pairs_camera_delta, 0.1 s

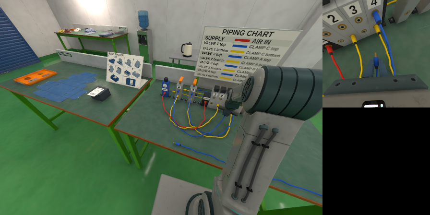R 434 44 723, 27 44 86, 77 44 -47, 14. Base. Camera 607, 0 -73 -69

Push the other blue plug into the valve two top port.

position x=-15 y=-57 z=+3 rotation rx=+0.5 ry=-9.1 rz=-8.6 grip=-13 | base forward=+0 left=+0 turn_left=+0.0
